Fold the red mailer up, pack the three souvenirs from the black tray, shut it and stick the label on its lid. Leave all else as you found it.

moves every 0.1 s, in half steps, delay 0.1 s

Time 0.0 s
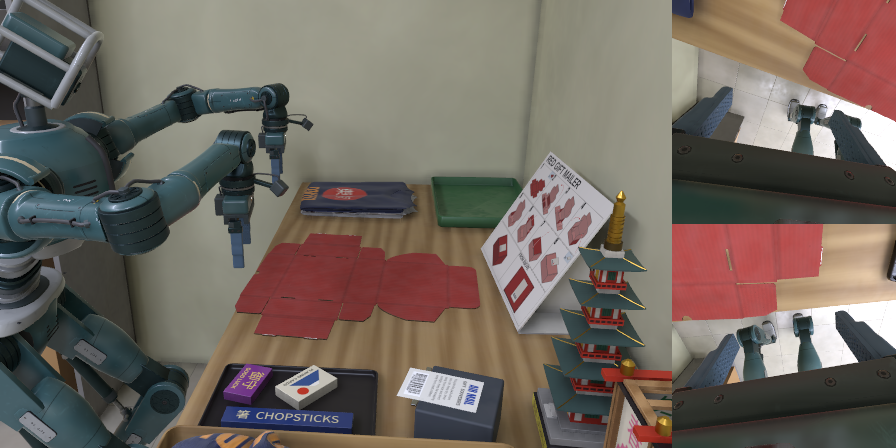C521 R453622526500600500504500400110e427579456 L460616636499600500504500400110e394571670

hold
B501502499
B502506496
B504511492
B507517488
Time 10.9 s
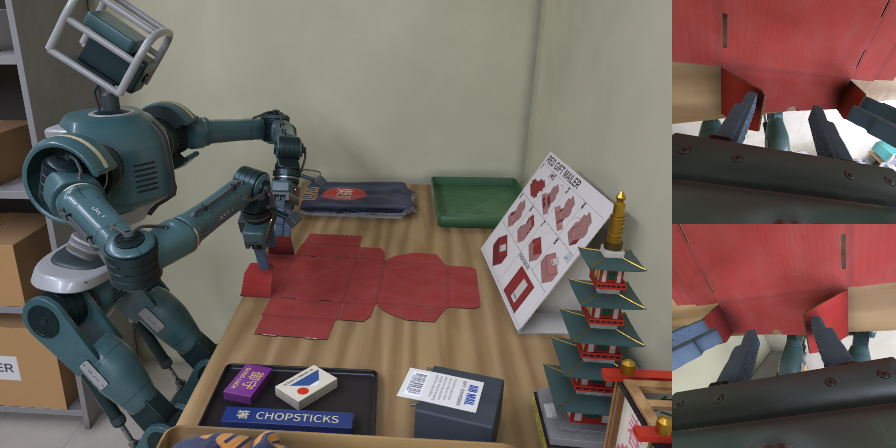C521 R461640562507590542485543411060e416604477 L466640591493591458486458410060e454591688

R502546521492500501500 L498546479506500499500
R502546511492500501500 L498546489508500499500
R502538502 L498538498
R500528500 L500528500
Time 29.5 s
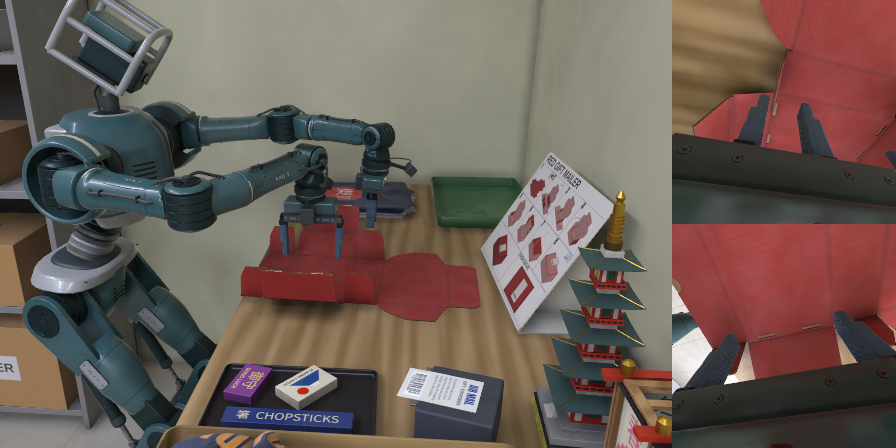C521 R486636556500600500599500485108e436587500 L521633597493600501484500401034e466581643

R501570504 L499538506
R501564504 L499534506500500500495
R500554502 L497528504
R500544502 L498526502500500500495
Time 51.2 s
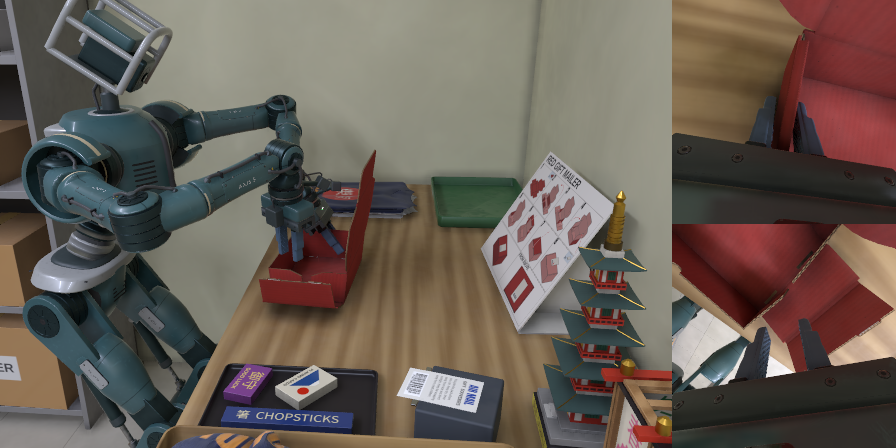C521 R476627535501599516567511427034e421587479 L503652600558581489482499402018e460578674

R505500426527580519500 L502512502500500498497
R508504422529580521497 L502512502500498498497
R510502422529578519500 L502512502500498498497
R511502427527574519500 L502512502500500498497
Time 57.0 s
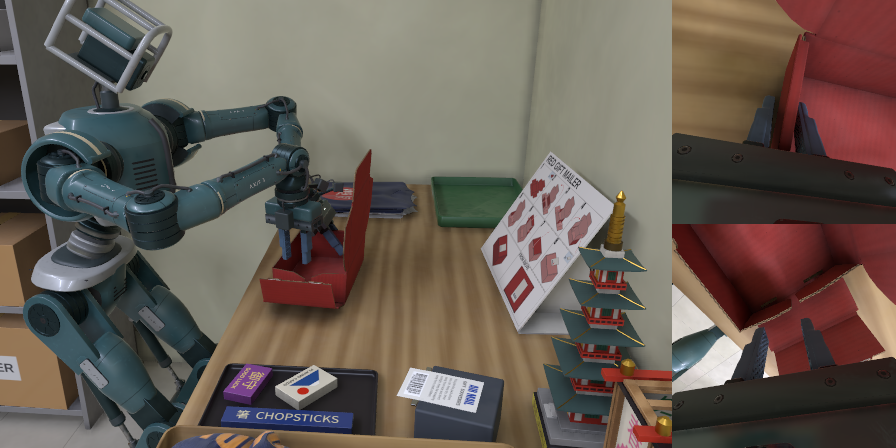C521 R478631539502600507585502447036e425589484 L504653600558580488480500402020e461579674

R483484444526582515497 L502508500498500498497e500498498
R494498428527580517500 Le500498500
R502508417529578519496 L500508500500500498497
R503510411529580519500
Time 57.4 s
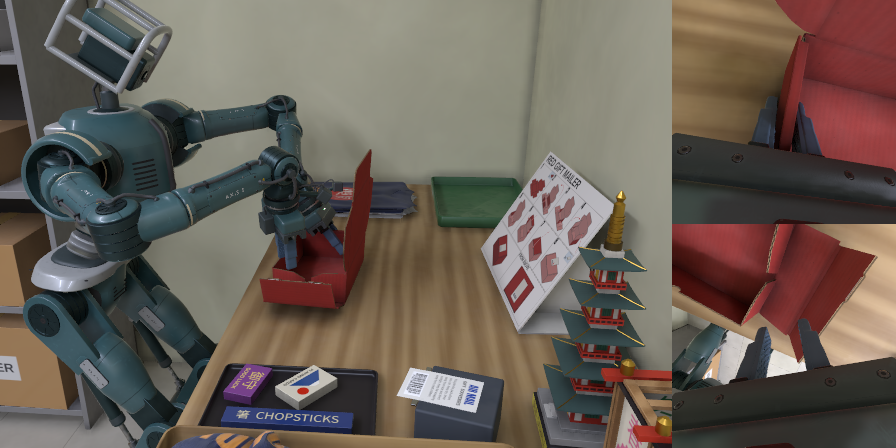C521 R475628527502597526539523411029e414589473 L504653600559580487480499402014e461578674

R505510414529578519500 L500510500500500500497
R506510418525572517500
R505508448516544511500 L500510502500500500497
R503504484506514503500
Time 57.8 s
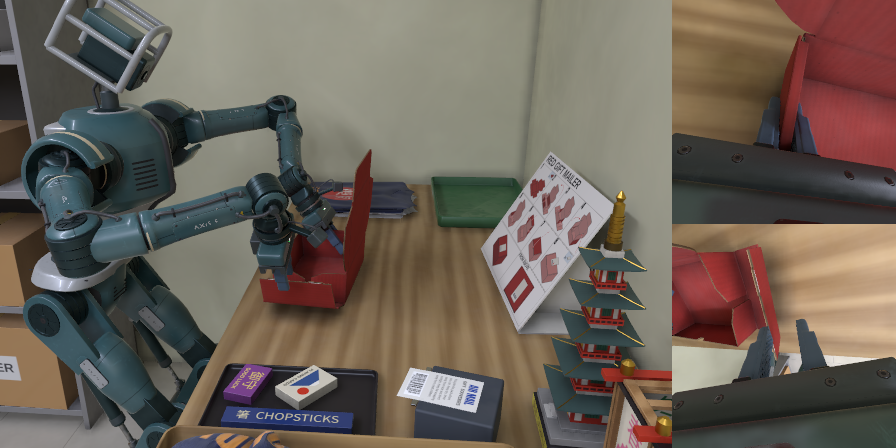C521 R476629509508590542484543411029e401592465 L504653600559580487480499402010e461578674

R502502500500502500497
hold
hold
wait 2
R504540503511500498500
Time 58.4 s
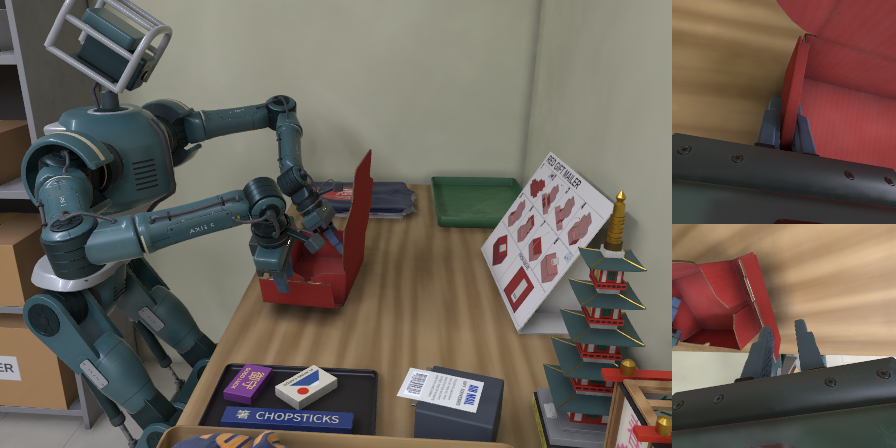C521 R476629508509590543482544412026e399592464 L504653600559580487480499402009e461578674

R507574507521500496508
R508574522529502495500
R511550543534502492517
R514534561534500492500
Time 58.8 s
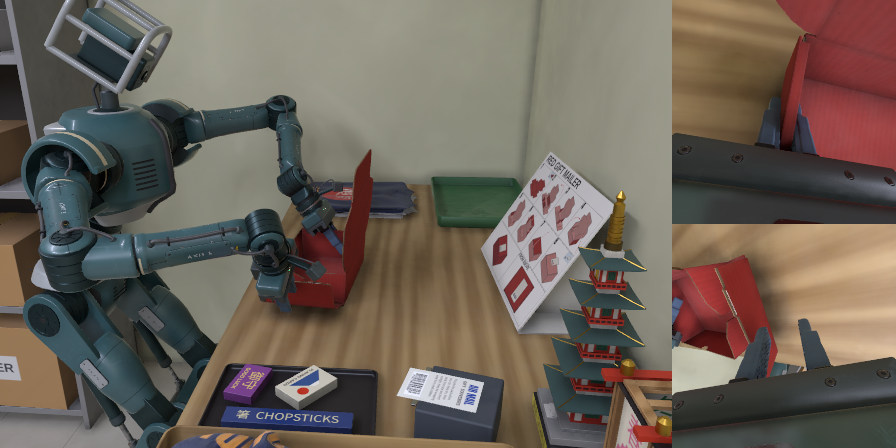C521 R477641510511583555482556419034e397598464 L504653600559580487480499402009e461578674

R516522570532500493516e508530512
R519514574525500494500e516524515
R517508576519500495505
R516488570
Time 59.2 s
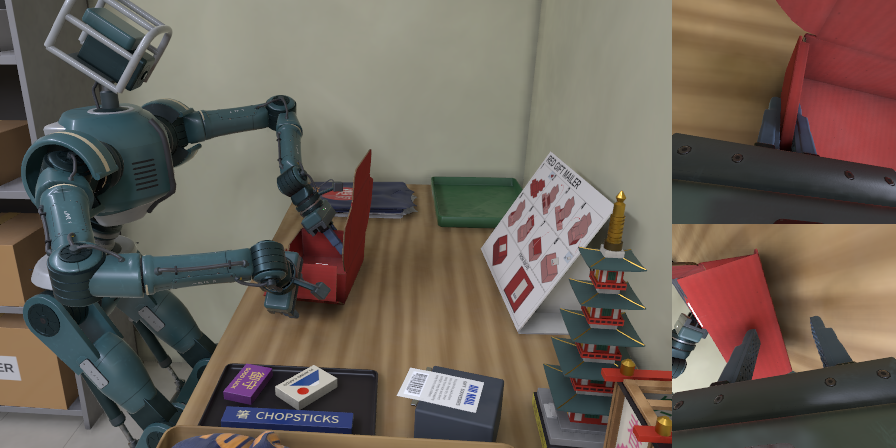C521 R480646524515567572486574434058e399605467 L504653600559580487480499402009e461578674

R513472563500500500500
R514464561493500503500
R514466559487500502500
R513478551482502501500
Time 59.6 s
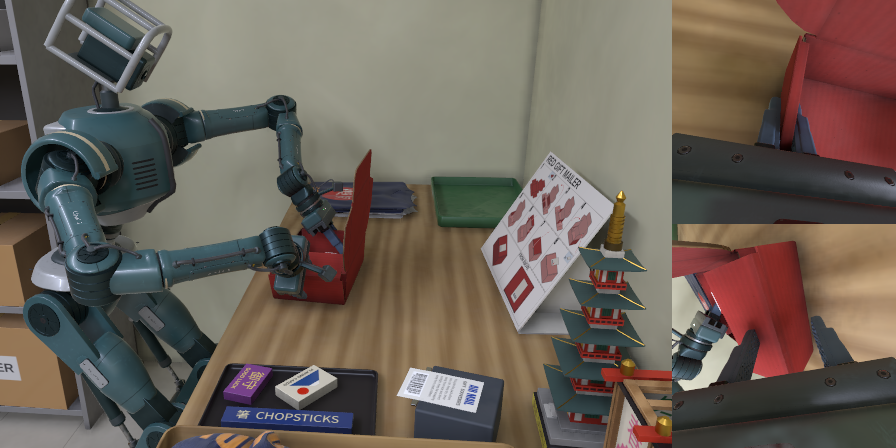C521 R483641539516565574486576436060e404606470 L504653600559580487480499402009e461578674

R513490543474504499496
R513500529464508498500
R514504515456512494500e536454516
R513508506453512492500
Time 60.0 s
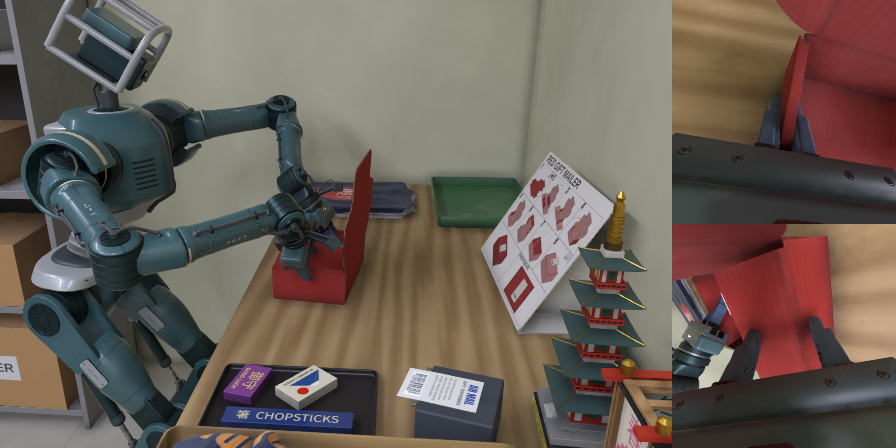C521 R486638547518579559484562423056e413600474 L504653600559580488480499402009e461578674

R513508506453510488500
R515510505454510486500
R516512503454508484500
R516514503454506484500
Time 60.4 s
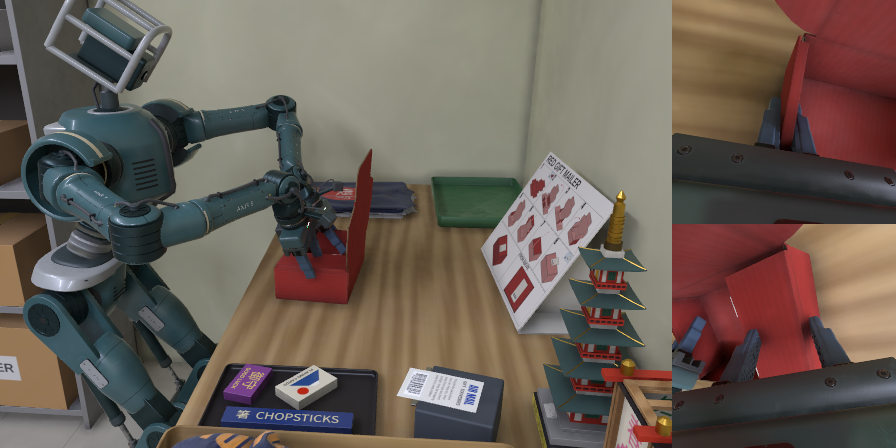C521 R488639548529592526481533407056e421592479 L505653600559580489481500402009e461578674

R516520501454504482500
R517530497459504477500
R517540493466502472500
R515542486477500472500e506512509
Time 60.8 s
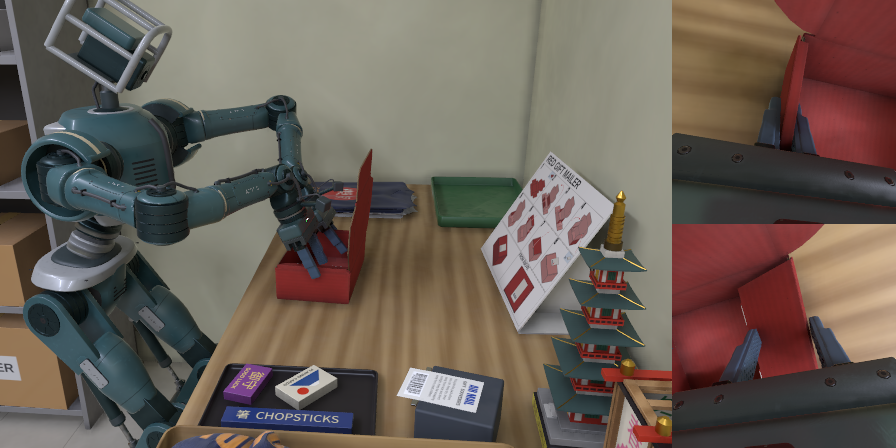C521 R491642548543590494479503402056e428588487 L505653600559580489482500402009e461578674

R509534481484498475495
R504522478491500484500
R499512482495500495495
R499506484500500500500
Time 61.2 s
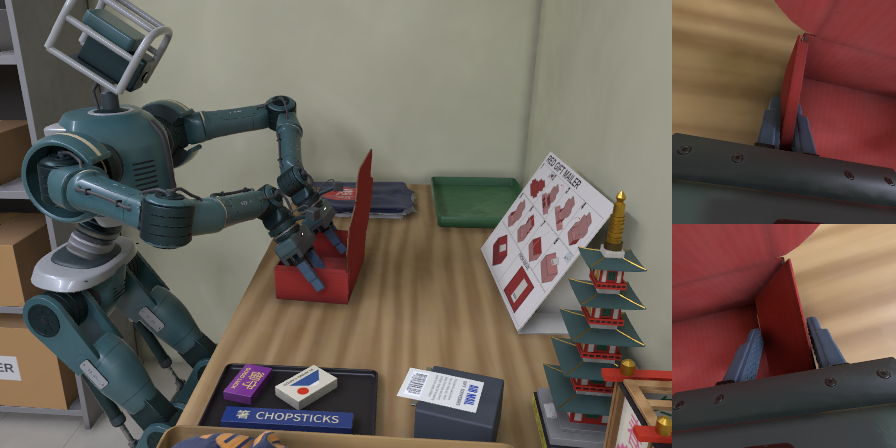C521 R493649545558580483479494402051e429591488 L505653600559580488481500402009e461578674

R498504486502500500495
R498502487506500499500
R500502488508502499495
R500502488506502499500
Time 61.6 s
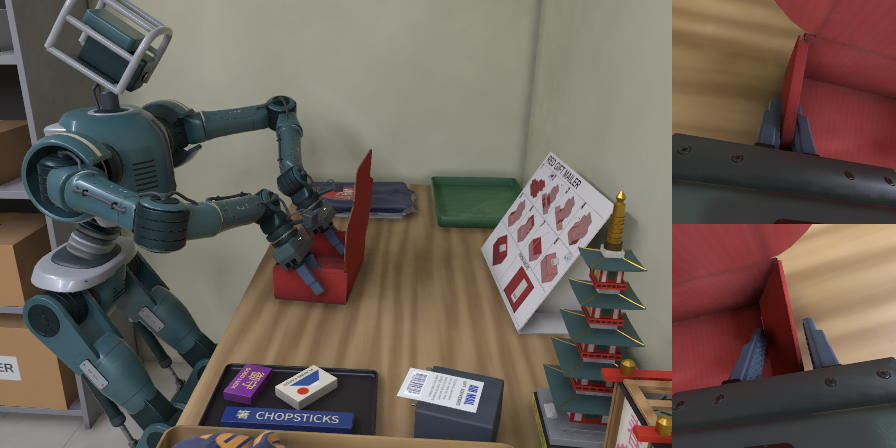C521 R492650543559580485480496402043e426591485 L504653599559580487480499402009e461578674

R502504488504502499495
R502504488
R502504488498502502495
hold
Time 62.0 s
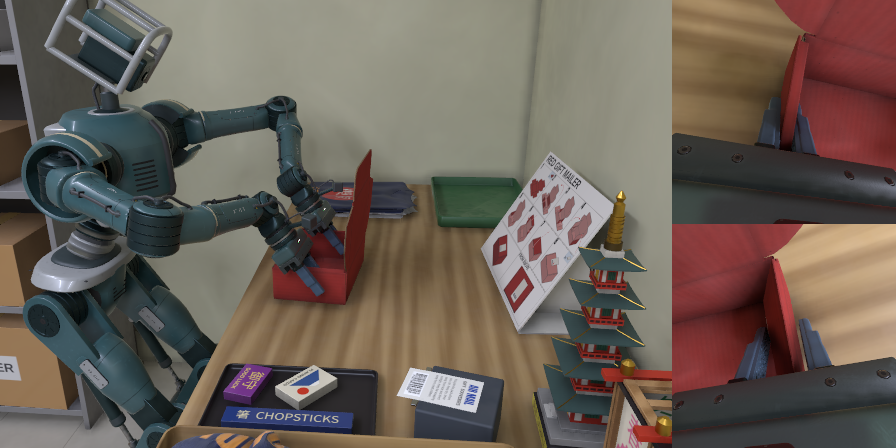C521 R492650543559580489480501402034e425592483 L504653599559580487480499402009e461578674

R502504488498502500495
hold
R502504488498504500495
R502502490
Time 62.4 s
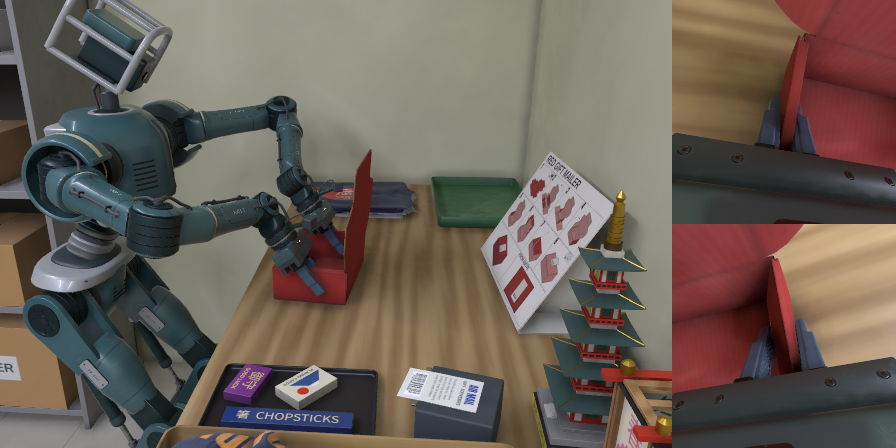C521 R492650543559580489481502402026e425592483 L504653599559580487480499402009e461578674

R501500492496502499495
hold
R501502494498500500495
R501502494
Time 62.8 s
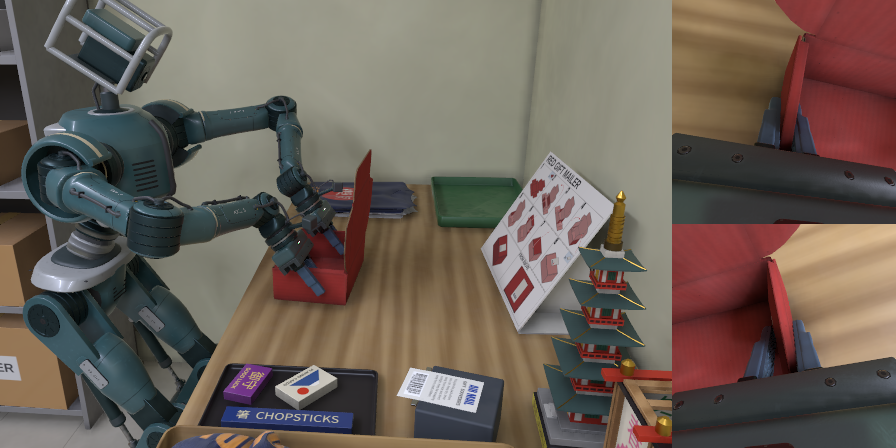C521 R492650542559580488480501402021e425592484 L504653599559580488480499402009e461578674

hold
R501502494498502500495
hold
hold
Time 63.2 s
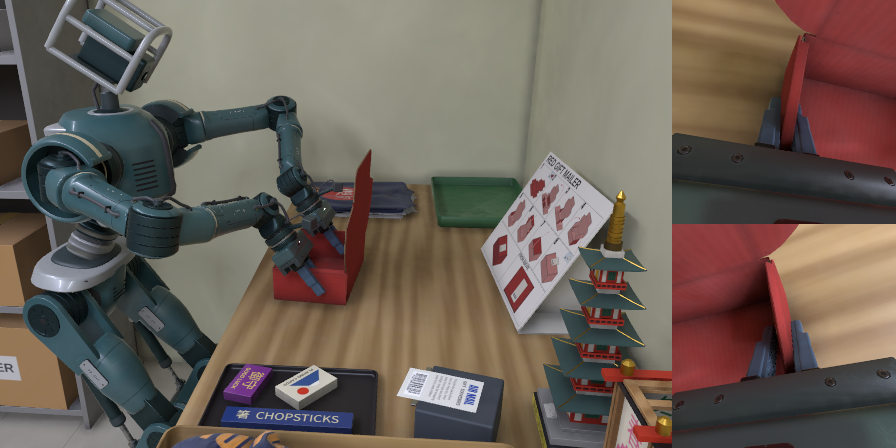C521 R492651542559580488480501402017e424592483 L504653599559580488480500402009e461578674

R501500496498502500495
hold
hold
R502502498
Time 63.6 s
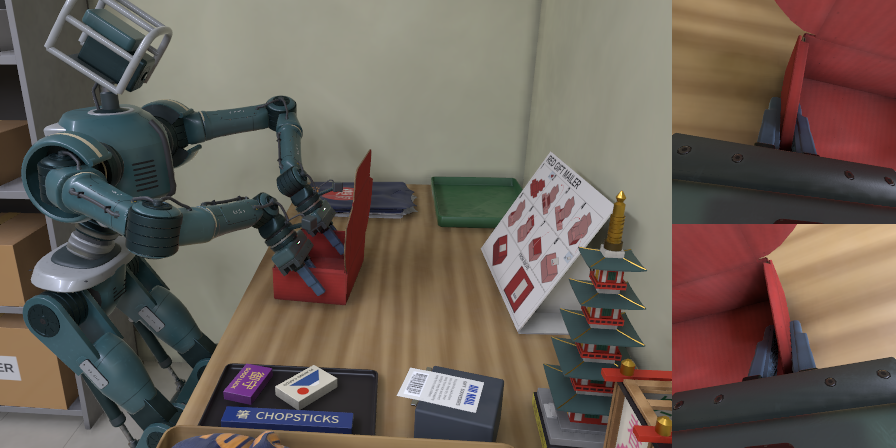C521 R492650542559580488480500402015e424592483 L504653599559580488480499402009e461578674

R502502498500502500496
R502502498500502500505
hold
R502502500498500500505
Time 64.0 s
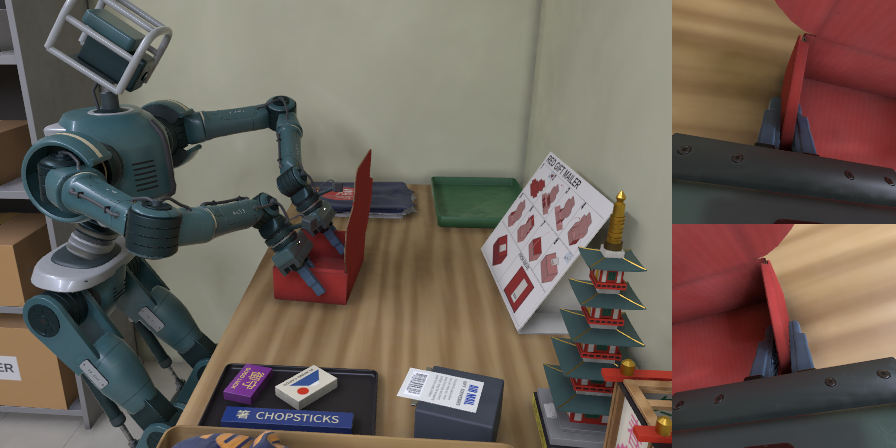C521 R492651541559580488479501402013e424593483 L504653599559580488480499402009e461578674

hold
R500500500498502500505
hold
R502500500498502500505
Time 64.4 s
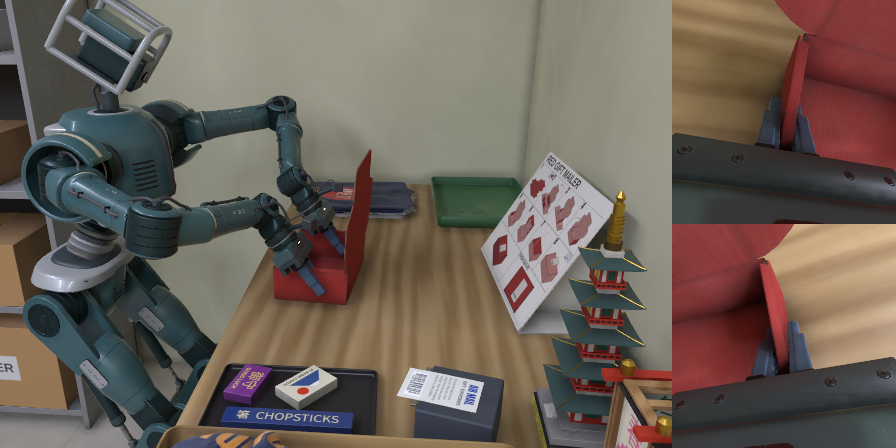C521 R492651541559580488480500402011e424593483 L504653599559580488480499402009e461578674

hold
R502502500500502500500
R502502500500502500505
hold
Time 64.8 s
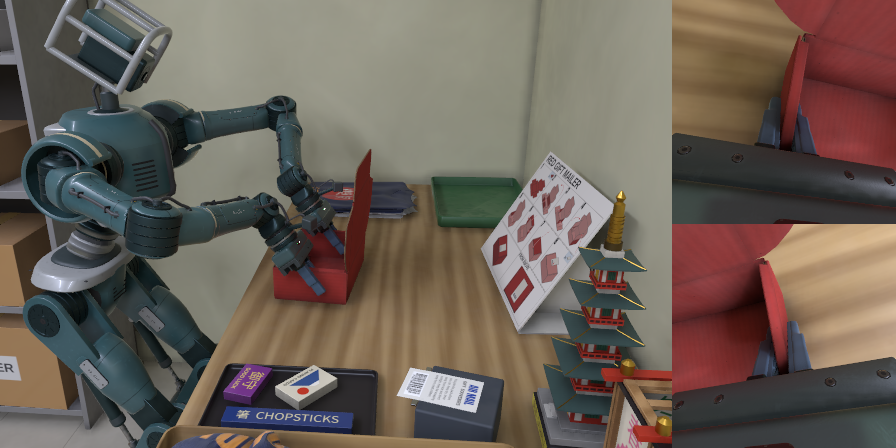C521 R492650541559580488480500402010e424592483 L504653600559580488480499402009e461578674

hold
hold
hold
hold
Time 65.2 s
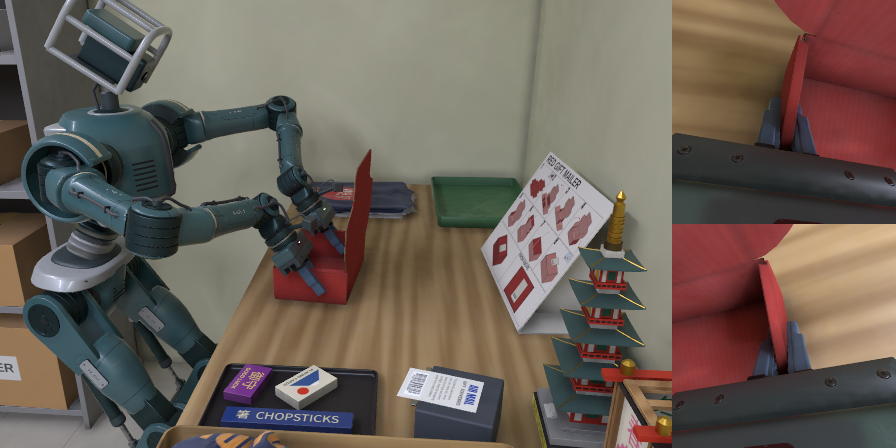C521 R492651541559580488480500402009e424593483 L504653600559580488480499402009e461578674

hold
R502510500500502500509
R500520498
R500528498
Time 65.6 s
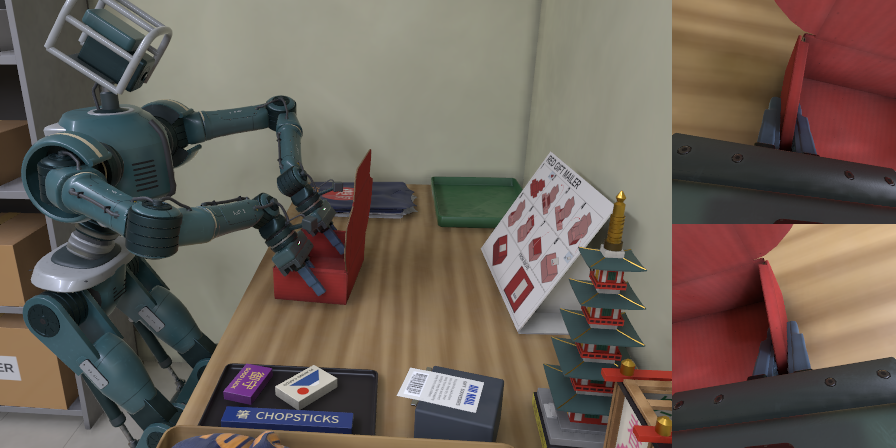C521 R492651541559580488480500402009e424593483 L504653600559580488480500402009e461578674

R500536498
R500546498e503514507
R500548498
R500546498
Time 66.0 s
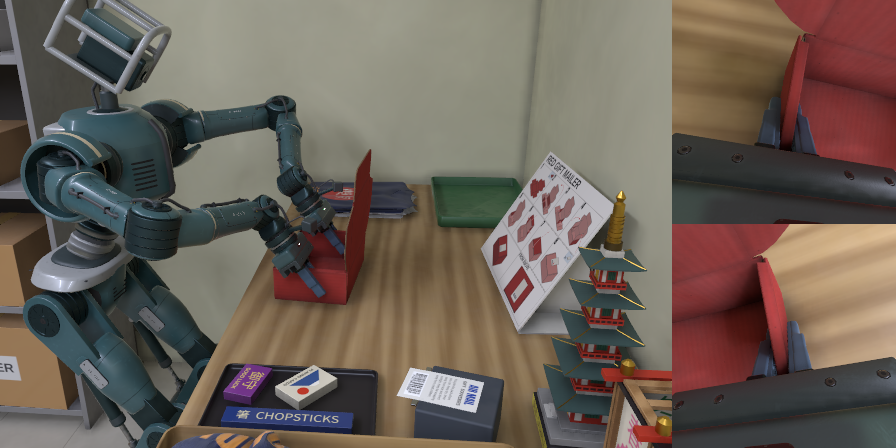C521 R492652541559580488480501402010e424593483 L504653600559580488480500402009e461578674

R501542496498502498509
hold
hold
hold
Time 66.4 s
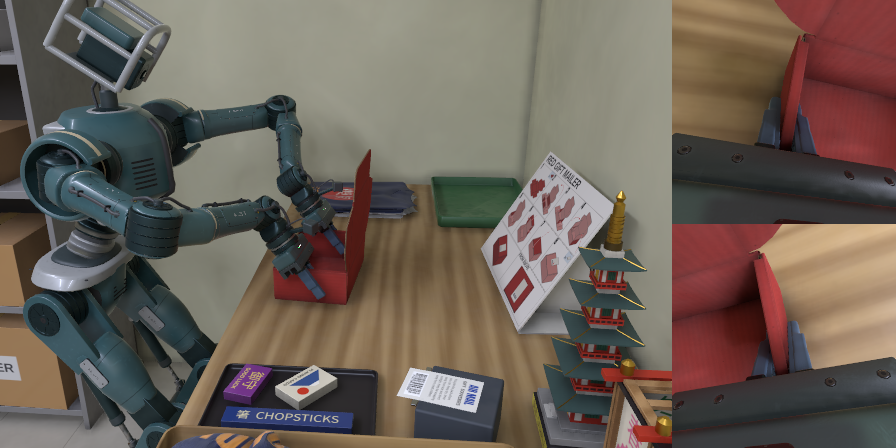C521 R492653542557581489479501402010e425593484 L504653600559580488480500402009e461578674

hold
R503542494493500495510
R501544492489500496518
R500550488482502499500
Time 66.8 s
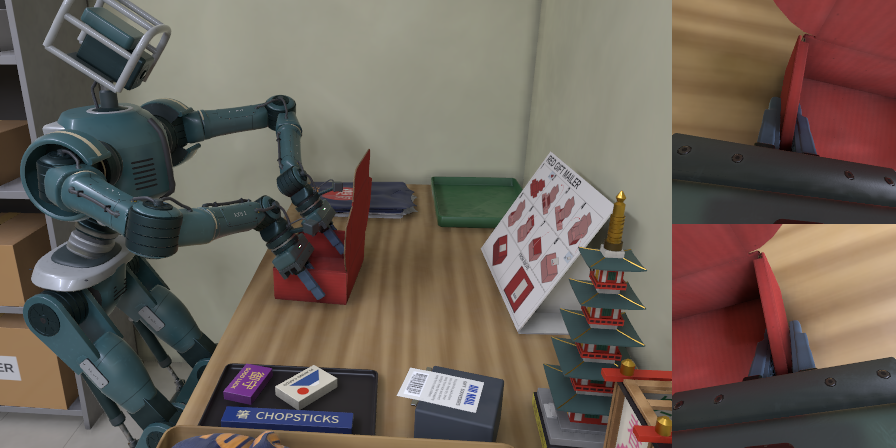C521 R492653542557581488480500402019e425593484 L504653600559580488481500402009e461578674

R500556486478502498500
R502556488482502497500
R502554490489502494500
R503554492
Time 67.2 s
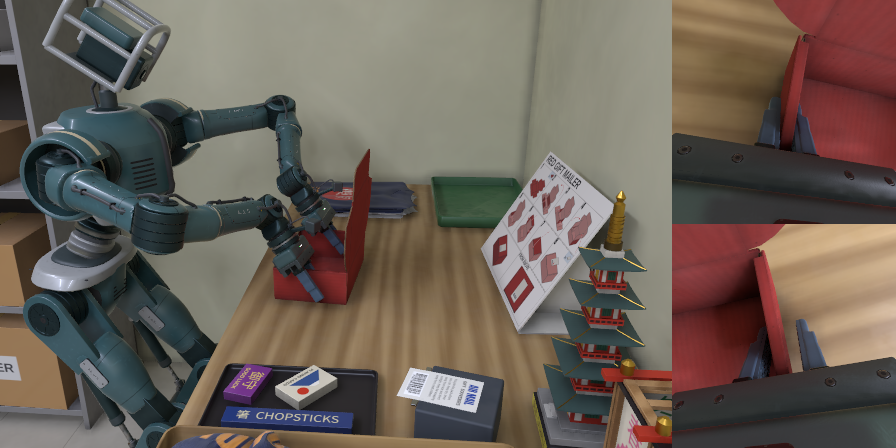C521 R492653540554582481480490402028e427592486 L504653600559580488481500402009e461578674

hold
hold
R505528497497502491500 L504506499
R507506497502502490497 L509504497
R510492492502502488500 L512502490
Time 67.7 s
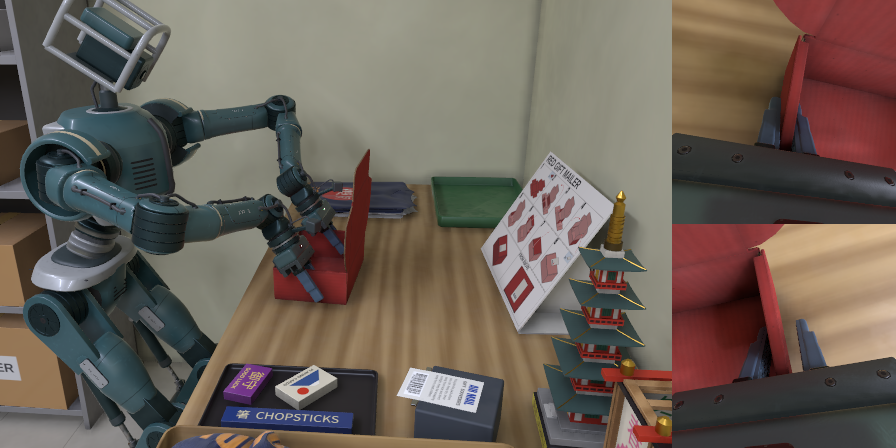C521 R492653540554582482480491402028e427592486 L504653600559580488481500402009e461578674

R513486484503500492500 L513500482
R515488472503496496500e483486479 L511500471
R519492463 L511500463500498498500
R519500459500496498500 L511500461500496500500
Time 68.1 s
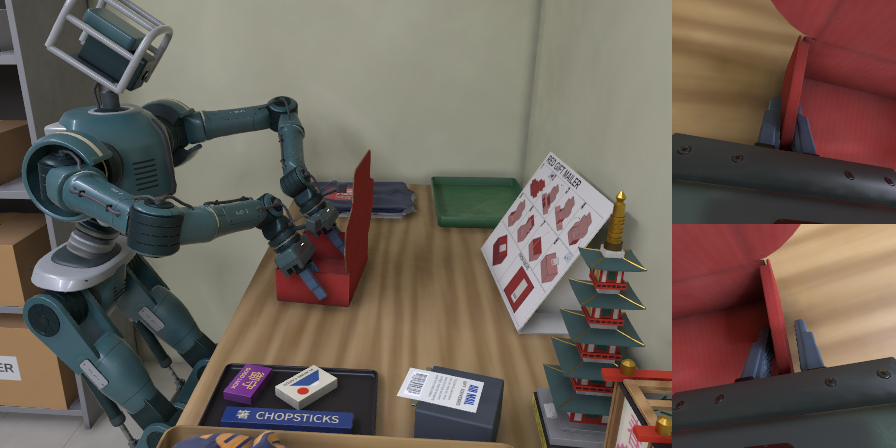C521 R494651538557580483480494402025e424591483 L507652597559580488480500402009e462578671

R519502463 L511500463500496500500
R510502475 L506500479
L501502494
R500500500 L500502500
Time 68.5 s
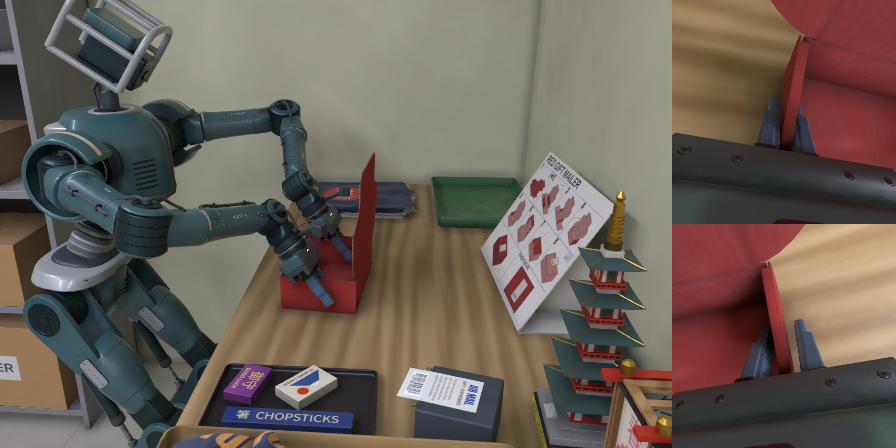C521 R498651530558580485482495402025e421591479 L509652589559580489482500402009e464579663

hold
L500500500500500500504
L500496502502498498500
R500498500 L499494504506498499512
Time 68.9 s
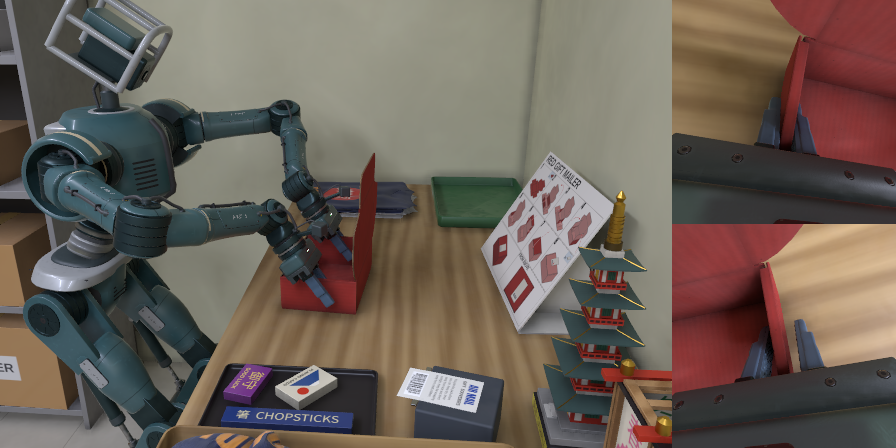C521 R498651530559580485482495402025e421591479 L509652589559580489482500402013e464579663

R498494500502500502500 L500488502508500499500
R496484501503500505503 L497478504506500503506
R489454504505500515500 L489452504503500515500e495464507
R479426504510500526500 L479426506501500529500e489448514
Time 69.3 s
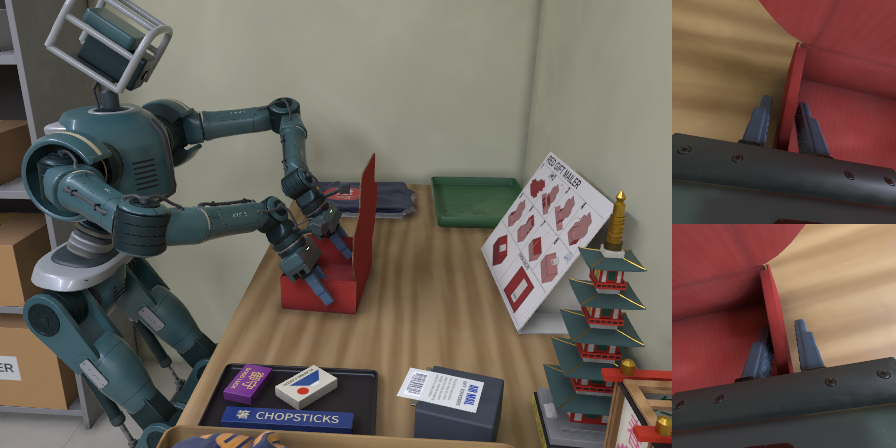C521 R497649530557581486482495402028e421590479 L509649590559581493483504402028e464577662

R473414501513500531500 L474414510500500535500e486450520
R473422493514500533500 L475422516498500536500e486464522
R470444474516500533500 L482444533496500536500
R467468456517498531500 L485468552496502536500
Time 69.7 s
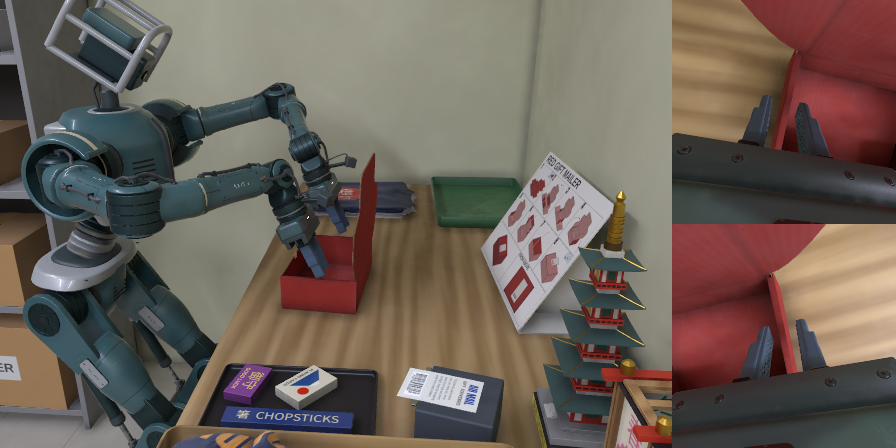C521 R492632530539592493483500402028e420580478 L504633592539592493482500402028e461567667

R467482445517498531500 L487482565496502536500
R466486441517498531500 L488486569494502535500
R466488439517498531500e477498482 L488490569494502535500
R470488442517498529500e482498487 L491488563494504533500
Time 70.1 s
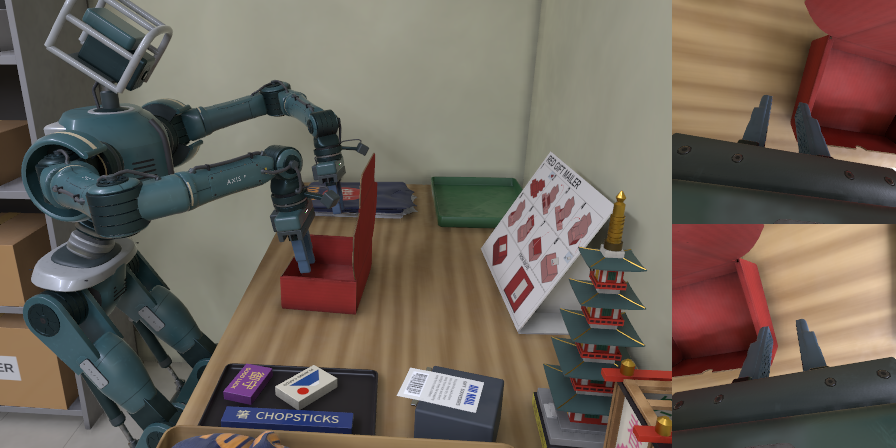C521 R485626519516598506483508402028e414579473 L501627605513598489482491402028e458568677

R480492464511498518500e487494492 L495492540496502522500
Re494496497 L498498514
hold
hold
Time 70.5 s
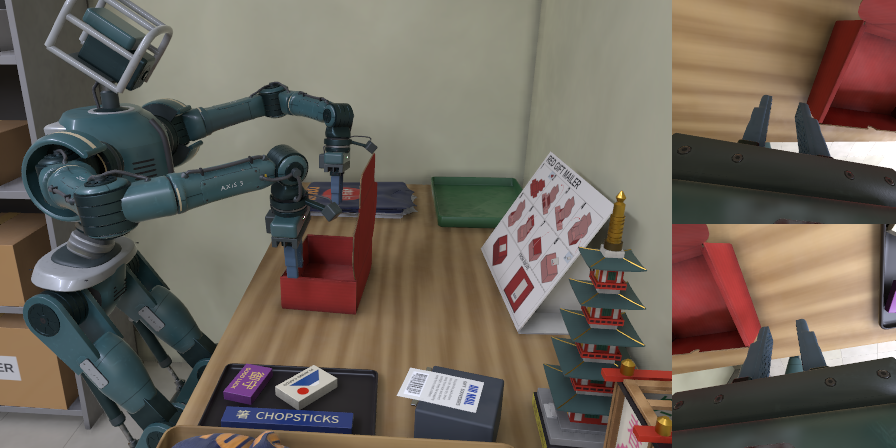C521 R480625511503599514483514403028e411579471 L499625614497599485482485403028e456570682

B500499500
B499495502
B498487505
R500500498 B498481507
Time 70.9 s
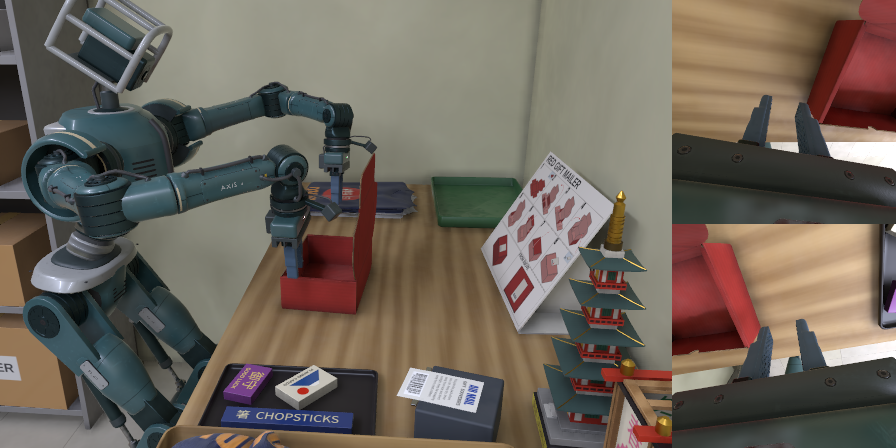C521 R480625511503599514483514402028e411578470 L499625613498599486483485403028e456570681

B498481507
B499488505
hold
hold
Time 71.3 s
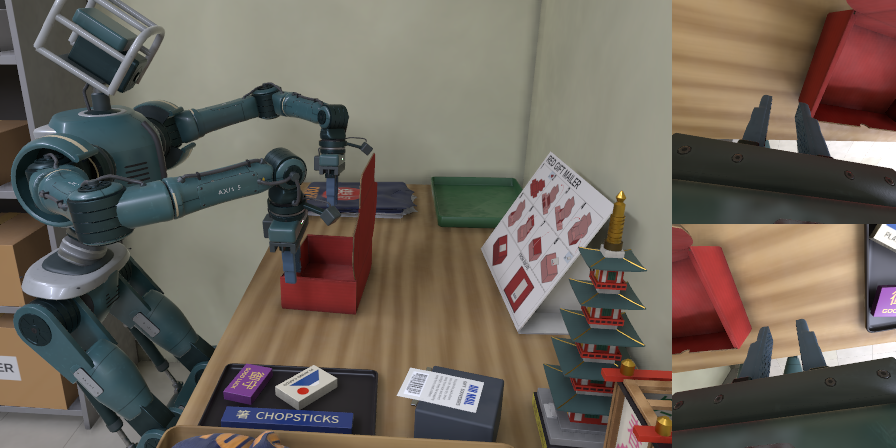C521 R480625506502599514485514402028e411578465 L496625608498599486485486402028e452570676

hold
hold
hold
R493504505492498501516
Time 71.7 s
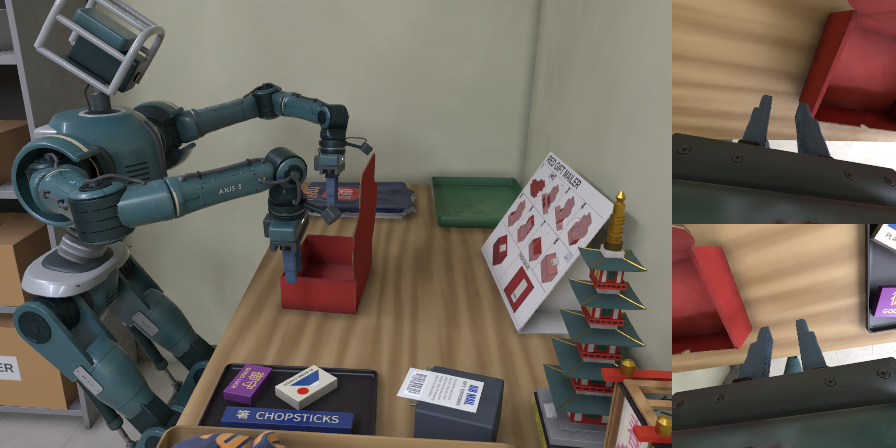C521 R480625506502599514485514402028e412578465 L497625609498599486485486402028e452570676

R486508508483498503525
R486512498481498503500
R488514474485498503516
R493516438491498503500
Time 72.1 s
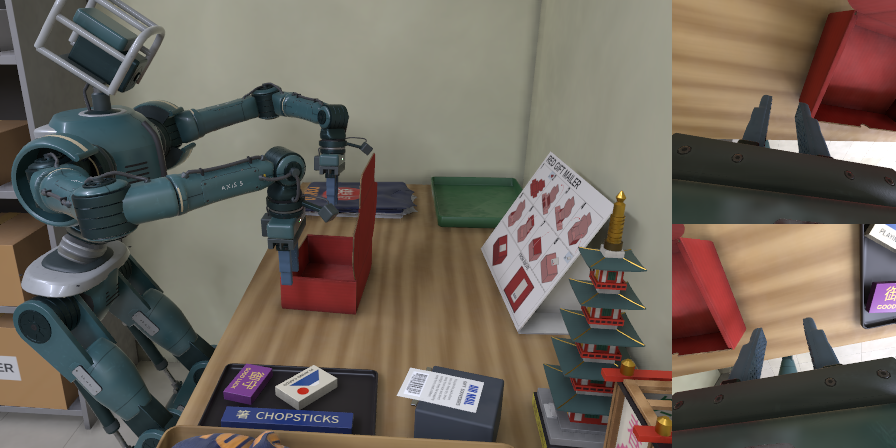C521 R478626507501600506486506401043e413578466 L497625609498599486485485402028e452570676

R498516406496498501500
R502518387498498500500
R503518377e467506478
R502518372500496500500e473502483
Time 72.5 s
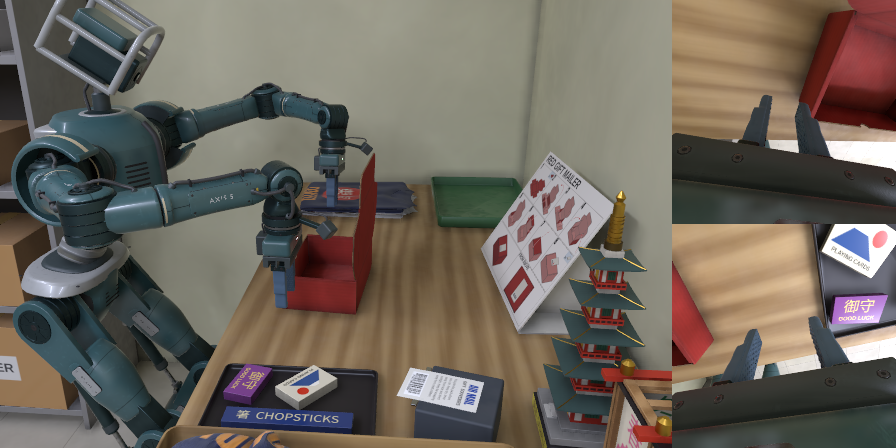C521 R477630489500600500488500401055e407580462 L497625609498599486485485402028e452570676

R502518372
R502518372
R504518375498498500500
R504518373
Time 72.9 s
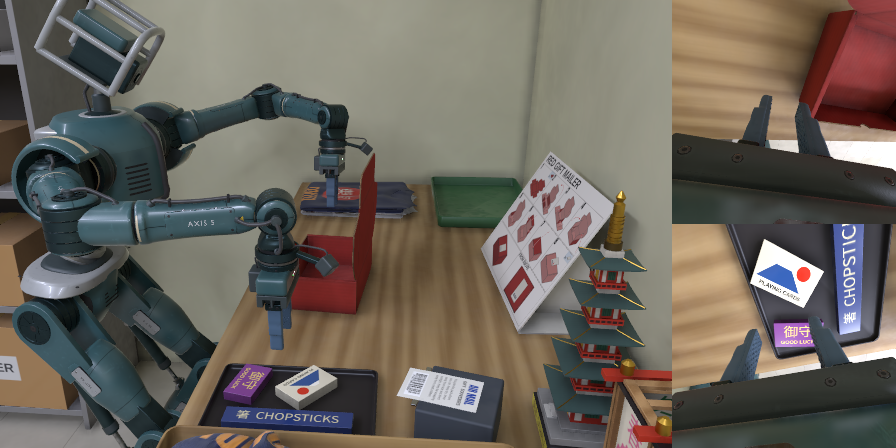C521 R478634462500600501489501401055e403581459 L497625609498599486485485402028e452570676

R504516383498498500500
R501512427
R500504476
hold
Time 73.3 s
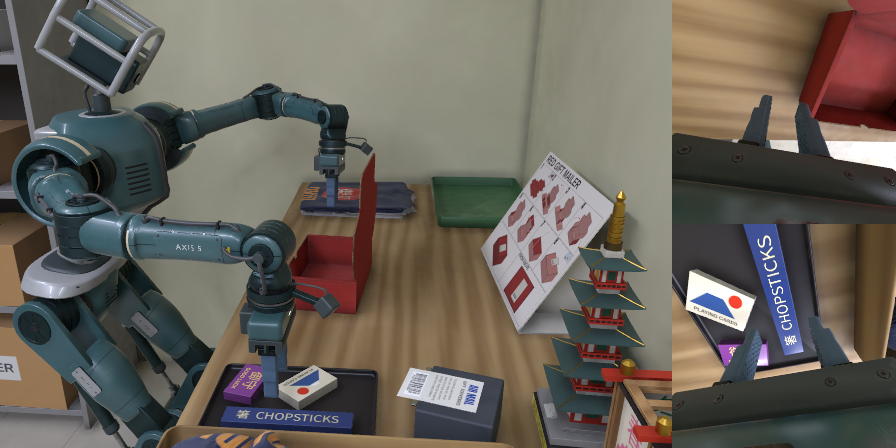C521 R478637438500600501490501400055e406583461 L497625609498599486485486402028e452570676

hold
hold
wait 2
R502498500
hold
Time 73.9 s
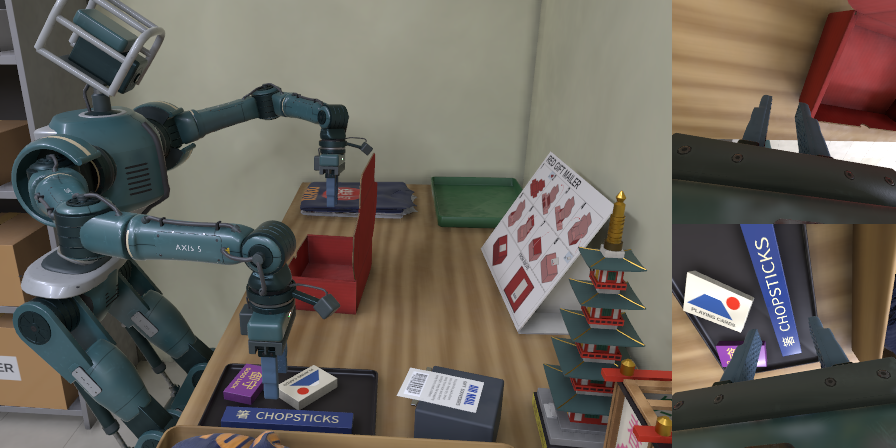C521 R478637438500600500491500400055e407583461 L497625609498599486485485402028e452570676

hold
hold
R502536500500498500500e502506502
R504570503500496500500
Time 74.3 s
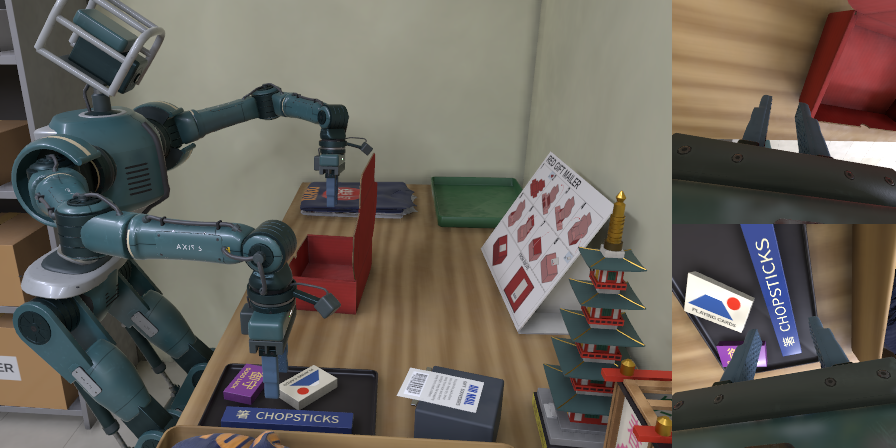C521 R479637438500600500491500400055e407583461 L497625609498599486485485402028e452570676

R503576505
R504558503
R502544500
R502536500
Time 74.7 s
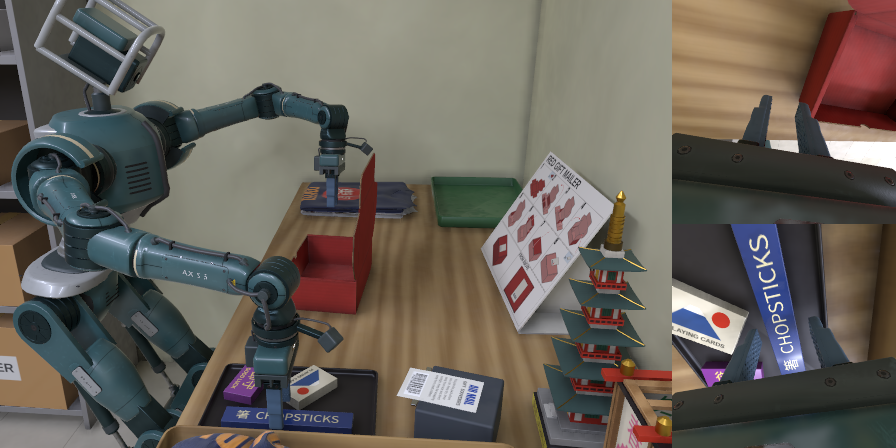C521 R479652439500600500492500400055e408588462 L497625609498599486485485402028e452570676

R500522500
hold
hold
hold
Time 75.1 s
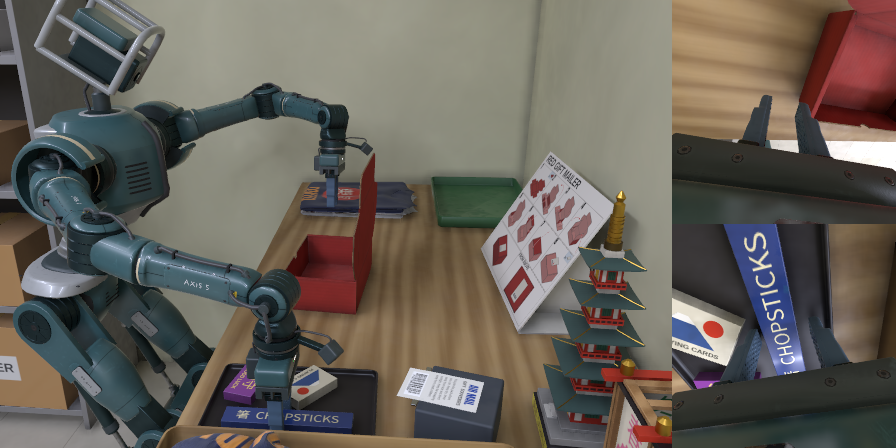C521 R479656439500600500492500400055e409591463 L497625609498599486485485402028e452570676

R500500500500500500497
hold
R500500500500500500497
hold
R500500500500500500497
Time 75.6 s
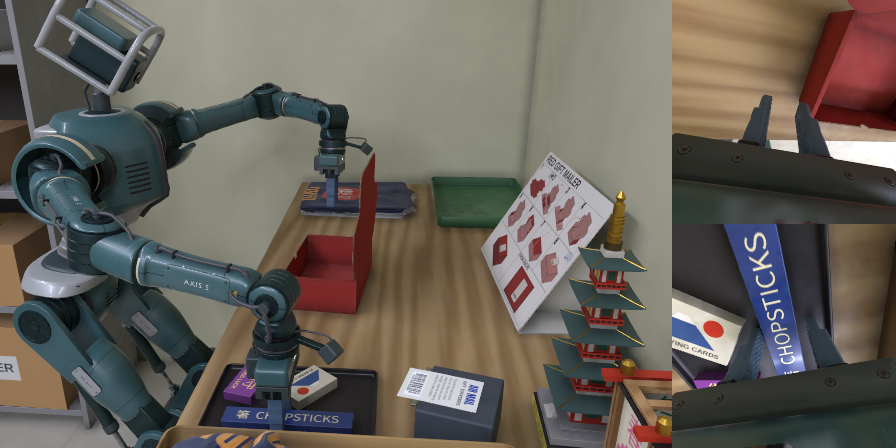C521 R479656439500600500492500400049e409590463 L497625609498599486485485402028e452570676

hold
R500500500500500500497
hold
R500500500500500500497
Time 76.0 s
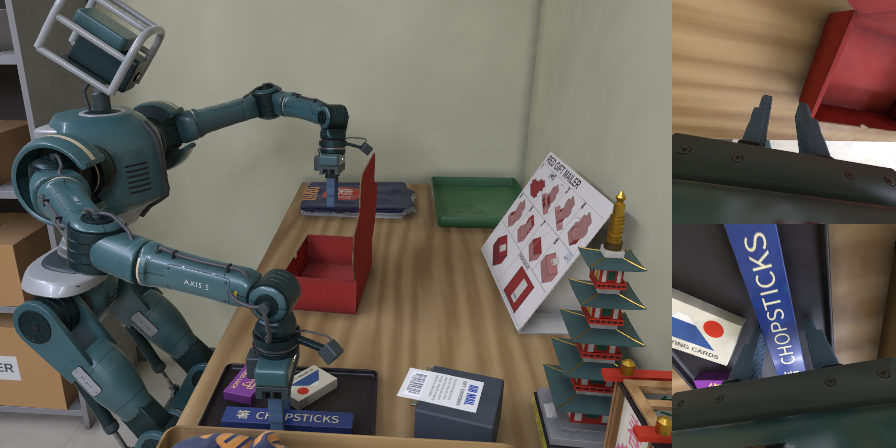C521 R479656439500600500492500400043e409590463 L497625609498599486485485402028e452570676

hold
R500500500500500500497
hold
R500500500500500500497
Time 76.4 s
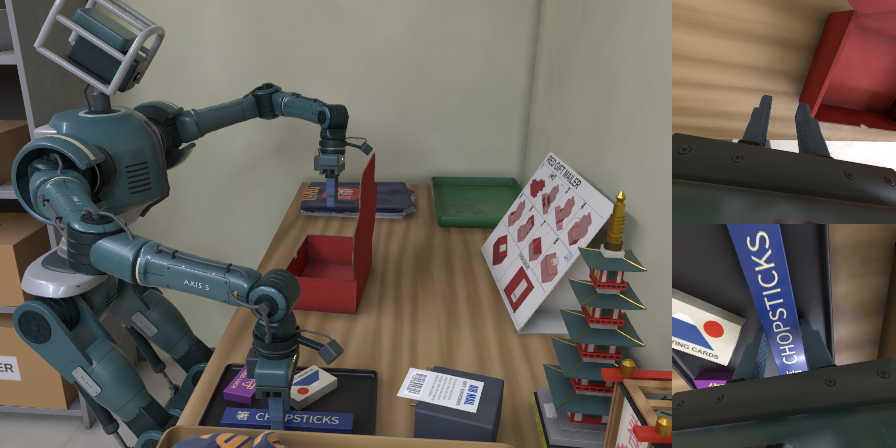C521 R479656439500600500492500400037e409590463 L497625609498599486485485402028e452570676

hold
hold
R500500500500500500497
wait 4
R500456500
R500412500
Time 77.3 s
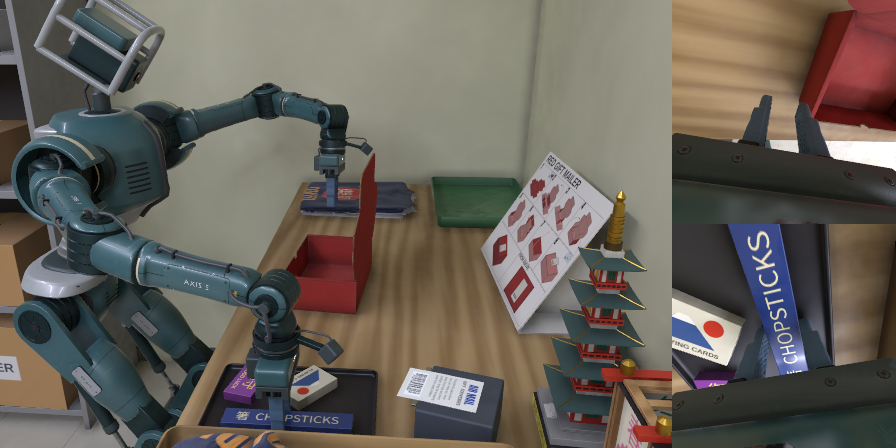C521 R479656439500600500492500400035e409590463 L497625609498599486485485402028e452570676

R500392500
R500402502
R500440500e500470502
hold
